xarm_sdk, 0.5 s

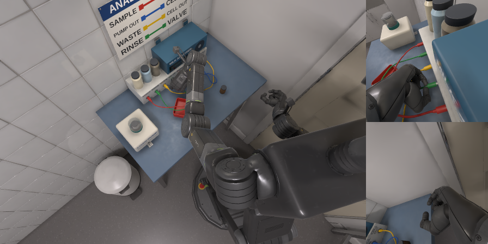R 358 -139 131, 87 31 -39, 26 -95 -18, 10, tips 17 30 106, 17 65 108, 7 44 74, -10 41 65, -22 39 59. L 572 233 29, 39 -4 -92, 52 -81 26, 0, tips 14 -39 105, 19 -54 109, 7 -45 63, -10 -43 56, -22 -42 51. Base. Camera -9 366 958, 36 -11 -93, -26 -96 1
right.set_servo_cartesian([357.7, -138.8, 130.7, -155.8, -64.3, -7.0])
right.set_gripper_position(85)
right.move_thumb(17.5, 29.7, 106.2)
right.move_index(17.5, 64.7, 108.0)
right.move_middle(6.6, 43.9, 74.3)
right.move_ring(-9.8, 40.8, 65.5)
right.move_little(-21.7, 39.3, 59.1)
left.set_servo_cartesian([572.3, 233.1, 29.4, 164.4, -17.0, 37.2])
left.set_gripper_position(0)
left.move_thumb(14.5, -38.7, 104.8)
left.move_index(18.7, -53.7, 108.8)
left.move_middle(6.8, -44.9, 62.6)
left.move_ring(-10.1, -42.9, 55.8)
left.move_little(-21.9, -42.1, 51.0)
base.move(0.0, 0.0, 0.0)

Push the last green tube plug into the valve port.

right.set_servo_cartesian([358.4, -138.6, 130.4, -155.9, -64.3, -6.9])
right.set_gripper_position(86)
right.move_index(17.3, 65.2, 107.8)
right.move_middle(6.6, 44.1, 74.1)
right.move_ring(-9.8, 40.8, 65.6)
right.move_little(-21.6, 39.3, 59.1)
left.set_servo_cartesian([586.4, 238.0, 33.6, 164.3, -17.3, 37.3])
left.move_thumb(19.0, -51.1, 98.2)
left.move_index(22.5, -37.5, 97.9)
left.move_middle(6.8, -45.0, 62.6)
left.move_ring(-10.2, -43.1, 55.4)
left.move_little(-21.5, -42.2, 51.1)
base.move(0.0, 0.1, 0.0)
